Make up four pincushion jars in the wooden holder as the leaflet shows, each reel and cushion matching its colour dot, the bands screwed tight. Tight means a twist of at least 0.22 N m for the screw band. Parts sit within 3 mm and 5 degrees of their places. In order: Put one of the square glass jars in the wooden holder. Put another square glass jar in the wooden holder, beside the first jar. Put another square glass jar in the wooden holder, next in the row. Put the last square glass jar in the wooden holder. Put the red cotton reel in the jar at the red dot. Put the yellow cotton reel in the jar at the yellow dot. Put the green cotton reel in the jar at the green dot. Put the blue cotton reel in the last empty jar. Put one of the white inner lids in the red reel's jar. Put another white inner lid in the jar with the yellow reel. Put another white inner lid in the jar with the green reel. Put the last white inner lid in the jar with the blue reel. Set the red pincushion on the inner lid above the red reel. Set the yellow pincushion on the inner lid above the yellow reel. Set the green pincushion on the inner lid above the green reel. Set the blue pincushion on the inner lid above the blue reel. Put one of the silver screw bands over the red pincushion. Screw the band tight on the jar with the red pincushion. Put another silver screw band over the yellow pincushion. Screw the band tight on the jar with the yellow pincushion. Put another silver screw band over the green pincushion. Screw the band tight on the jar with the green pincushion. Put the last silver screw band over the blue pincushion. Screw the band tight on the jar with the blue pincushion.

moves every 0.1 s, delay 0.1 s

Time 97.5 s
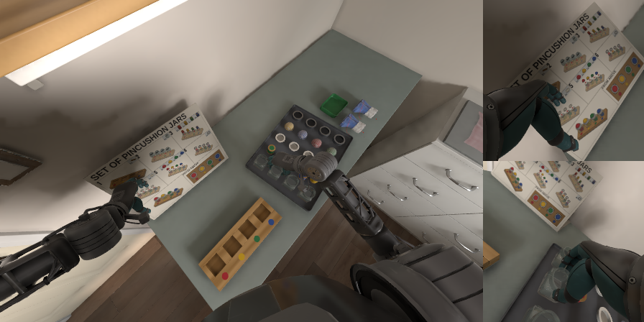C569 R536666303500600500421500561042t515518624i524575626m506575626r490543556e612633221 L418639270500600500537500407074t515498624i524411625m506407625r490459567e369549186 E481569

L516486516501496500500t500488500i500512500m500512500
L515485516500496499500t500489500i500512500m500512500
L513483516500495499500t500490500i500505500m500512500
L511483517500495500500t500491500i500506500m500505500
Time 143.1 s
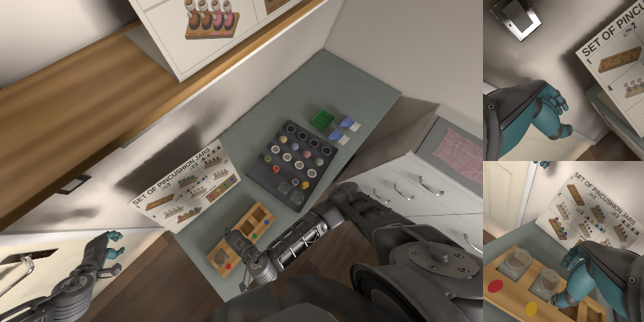C569 R498689233500600499427500568060t515509625i524584625m507584625r490540564e591634266 L392664233500600500558500418029t515475624i524431625m506431626r490460566e378537180 E481569

R536496535500499500500e543467518
R537500535500498500500e544464513
R537500536e543462509
R537500536500499500500e541460504
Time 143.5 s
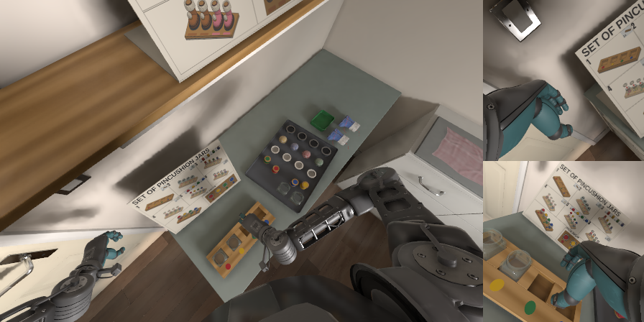C569 R514687248500600500425500566060t515509625i524584625m507584625r490540566e609619274 L392664233500600500558500418029t515475624i524431625m506431626r490460566e378537180 E481569

R537500536500499500500e539459500
R537500536500499500500
R537500536500498500500
R537499536
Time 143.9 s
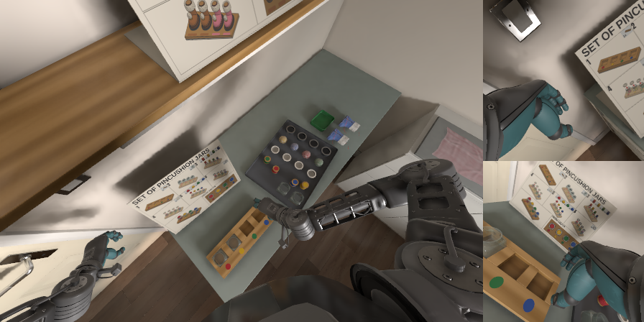C568 R530687264500600500424500565060t515509625i524584625m507584625r490540566e626602274 L392664233500600500558500418029t515475624i524431625m506431626r490460566e378537180 E481569

R537500536500499500500
R537501536500499500500
R536501536500499500500
R534502533500499500500
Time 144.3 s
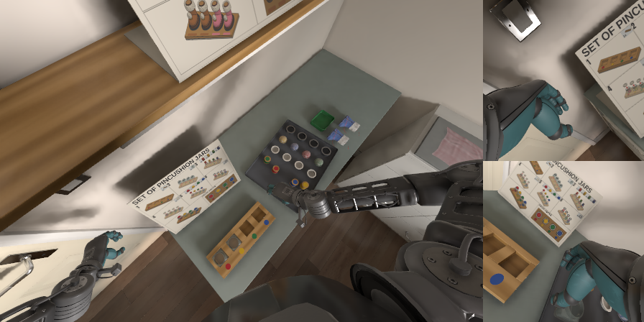C569 R546687279500600500422500563060t515509625i524584625m507584625r490540566e638587268 L392664233500600500558500418029t515475624i524431625m506431626r490460566e378537180 E481569

R529503529500499500500
R521506521500499500500
R513507513
R506505506
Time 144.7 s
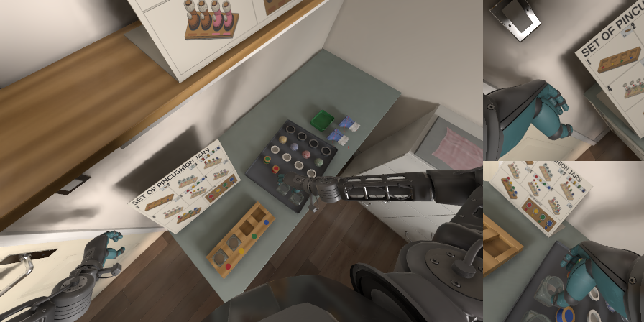C568 R557689290500600500421500561060t515509625i524584625m507584625r490540566e642579264 L392664233500600500558500418029t515475624i524431625m506431626r490460566e378537180 E481569

hold
R500500500
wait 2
R499507500
R498515500
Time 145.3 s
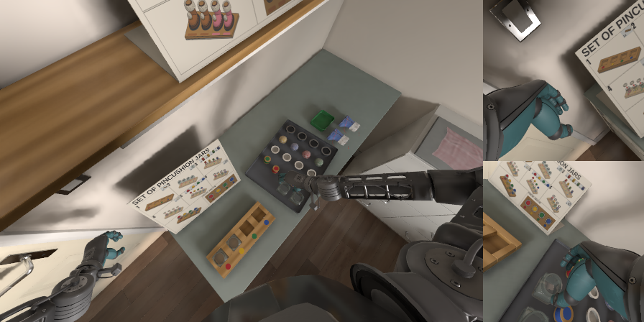C569 R558690291500600500421500561060t515509625i524584625m507584625r490540566e643579263 L392664233500600500558500418029t515475624i524431625m506431626r490460566e378537180 E481569

R498520499500499500500
R498520499e492512509
R499515500
R500510501
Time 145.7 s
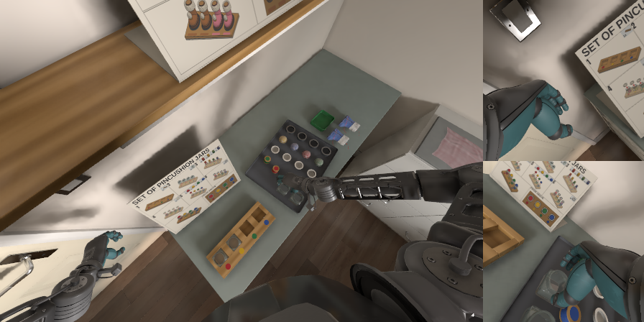C569 R557698291500600499421500561060t515509625i524584625m507584625r490540566e640584267 L392664233500600500558500418029t515475624i524431625m506431626r490460566e378537180 E481569

R501506499
hold
hold
Rt500504500i500495500m500495500
hold
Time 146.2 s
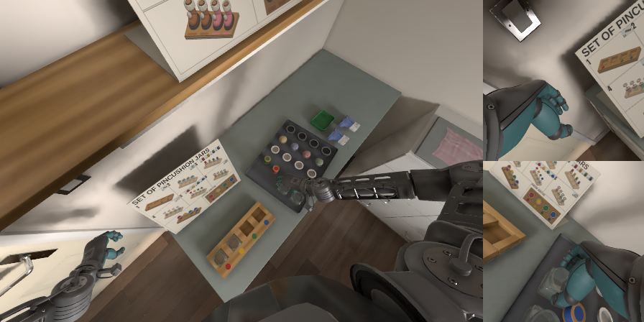C568 R557700291500600500421500561060t515509625i524584625m507584625r490540566e639586267 L392664233500600500558500418029t515475624i524431625m506431626r490460566e378537180 E481569

Rt500504500i500495500m500495500
Rt500504500i500495500m500495500
Rt500504500i500495500m500495500
Rt500504500i500495500m500495500
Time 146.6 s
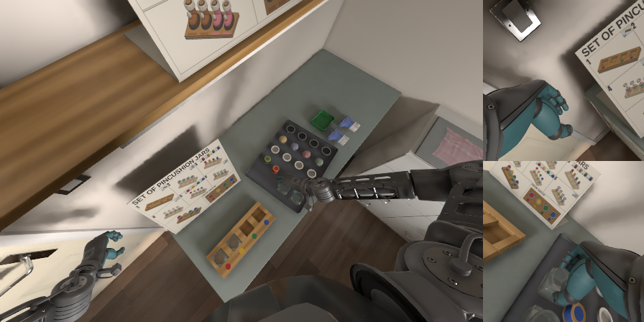C569 R557700291500600500421500561049t515514625i524578625m506578625r490540566e639586267 L392664233500600500558500418029t515475624i524431625m506431626r490460566e378537180 E481569

Rt500500499i500499500m500499500
Rt501511498i500496499m500495498r500500499
Rt501523496i499491498m499490497r500500497
Rt502530493i499486497m499486495
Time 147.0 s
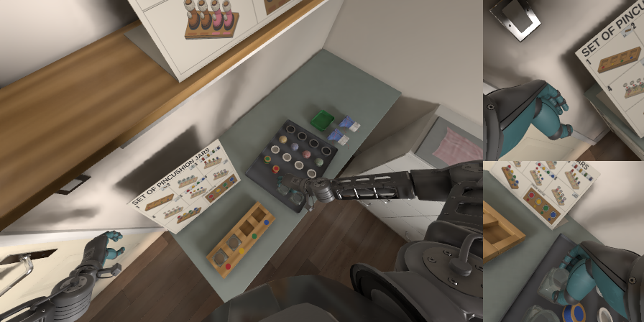C569 R557700291500600500421500561045t515515624i524575625m506575625r490540565e639586267 L392664233500600500558500418029t515475624i524431625m506431626r490460566e378537180 E481569

Rr500500497
Rt502529493i498485497m500485496r500500497
hold
Rr500501497
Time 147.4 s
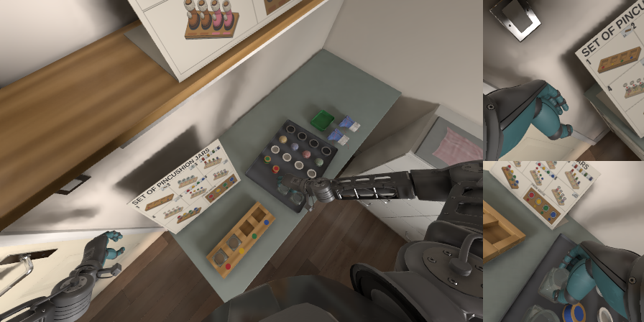C569 R557700291500600500421500561043t515517624i524574625m506575625r490540561e639586267 L392664233500600500558500418029t515475624i524431625m506431626r490460566e378537180 E481569

hold
hold
Rr500501498
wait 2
R497489498r500501499
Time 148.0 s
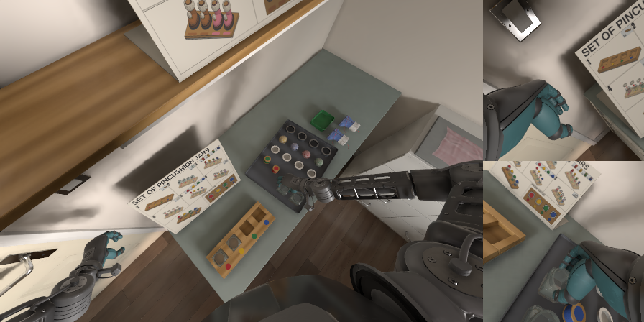C569 R557700291500600500421500561043t515517624i524574625m506575625r490542557e639586267 L392664233500600500558500418029t515475624i524431625m506431626r490460566e378537180 E481569

R493479494500501500500
R484475485
R474477474500502500500
R467482468500503500500
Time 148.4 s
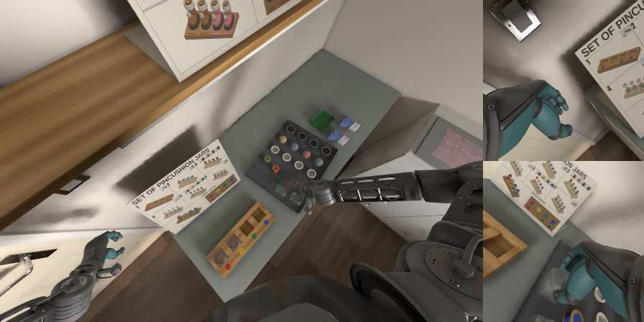C568 R552692286500600500421500562043t515517624i523574625m506575625r490543556e640583266 L392664233500600500558500418029t515475624i524431625m506431626r490460566e378537180 E481569

R465488465500503500500
R463493464500502500500e481526514
R463496464500502500500e474532515
R463498464500502500500e471536513
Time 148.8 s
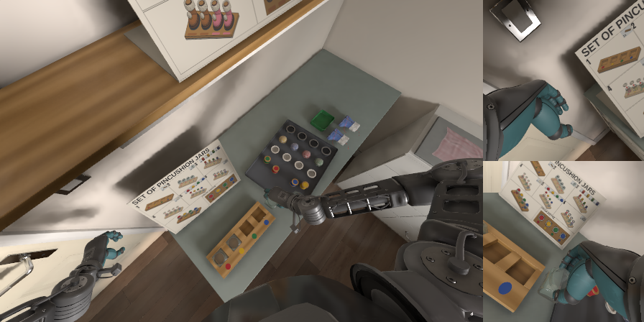C569 R537687271500600500424500565043t515517624i523574625m506575625r490543556e635591270 L392664233500600500558500418029t515475624i524431625m506431626r490460566e378537180 E481569

R463500463500503500500e467540510
R463501464500503500500
R463502465500502500500
R466503467500502500500
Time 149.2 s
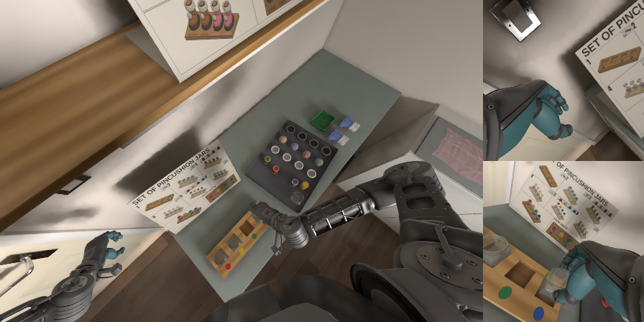C568 R521687255500600500427500568043t515517624i523574625m506575625r490543556e621608275 L392664233500600500558500418029t515475624i524431625m506431626r490460566e378537180 E481569

R470504471500502500500e464533495
R479506479
R487506487500501500500
R494504494
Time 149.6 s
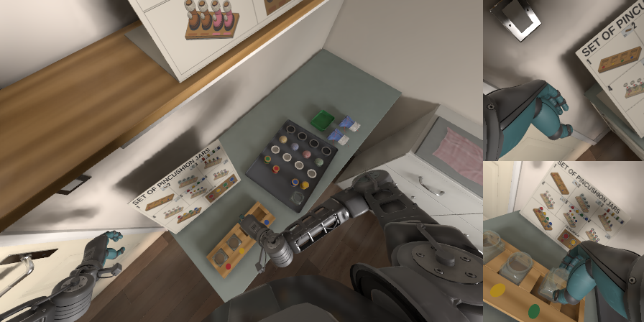C569 R509689245500600500429500570043t515517624i523574625m506575625r490543556e607622273 L392664233500600500558500418029t515475624i524431625m506431626r490460566e378537180 E481569

hold
hold
hold
hold
R500500500
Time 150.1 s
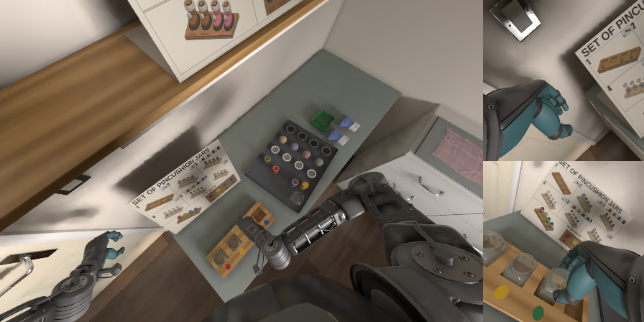C568 R508690244500600500429500571043t515517624i523574625m506575625r490543556e605624272 L392664233500600500558500418029t515475624i524431625m506431626r490460566e378537180 E481569

R501502500
R501504499500501500500
R501505499
R500505500500501500500
R500505500
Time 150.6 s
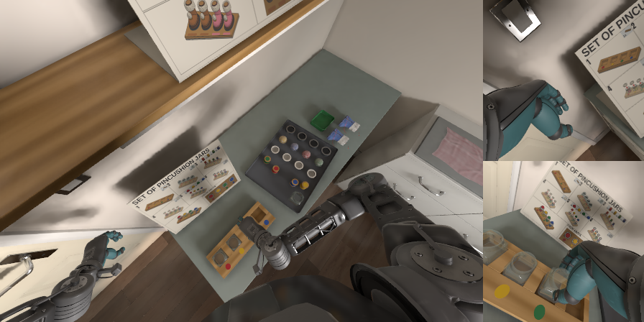C569 R509691243500600500430500571043t515517624i523574625m506575625r490543556e605625271 L392664233500600500558500418029t515475624i524431625m506431626r490460566e378537180 E481569

R500505500
R500505500
R500505500
R500505500
